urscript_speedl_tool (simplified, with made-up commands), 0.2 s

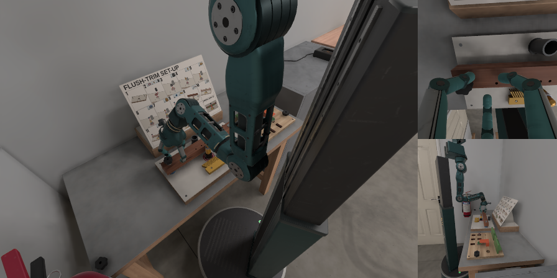R -158 617 504, 0 100 0, 99 0 11, 50, tips 0 -36 153, 28 16 152, -28 16 152. Base. Camera 709, -3 72 69, 100 5 0

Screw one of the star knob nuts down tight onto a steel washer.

speedl(in_tool([-0.063, 0.047, -0.001, 0.00, 0.00, 0.00]), a=5)
rq_move(173)
set_thumb([0.000, 0.008, -0.002])
set_index([0.000, 0.000, 0.000])
set_middle([0.000, 0.000, 0.000])
set_base([0.000, 0.000, 0.00])
